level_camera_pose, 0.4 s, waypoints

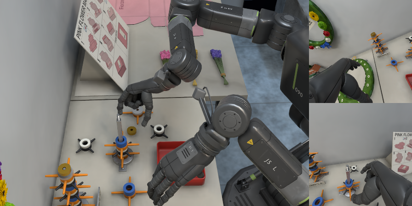R -74 820 741, -27 86 -42, -85 -1 53, 46, tips 15 5 124, 14 89 125, 7 44 74, -10 40 65, -21 40 58. L 42 733 463, 0 100 0, 93 0 37, 96, tips 15 12 123, 21 -106 124, 4 -106 125, -13 -107 122, -28 -104 102. Camera 973, -1 72 70, 100 1 0
R482705435473586458415499553046t500500500i500500500m500500500r500500500l500500500 L510683366500600500593500537096t500500500i500500500m500500500r500500500l500500500

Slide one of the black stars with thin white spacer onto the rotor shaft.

R494713447488587451403500524046r500500501l500500501 L510684366500600500593500537096
